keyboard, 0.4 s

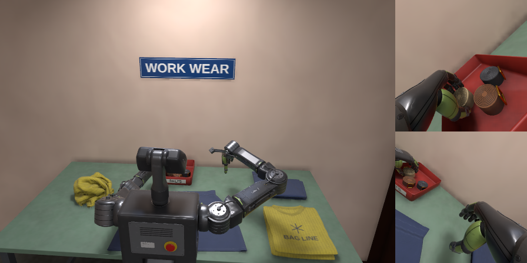R 160 801 1448, -1 99 15, -1 -15 99, 67, tips 15 6 125, 21 87 126, 4 88 126, -12 87 122, -28 90 109. L -170 951 1670, 14 92 36, -31 39 -87, 49, tips 15 -15 124, 21 -77 126, 4 -80 125, -13 -75 122, -27 -75 109. Base. Camera 994, 0 37 93, 100 0 0

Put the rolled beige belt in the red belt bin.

R> x1 L> d1 f5 x15
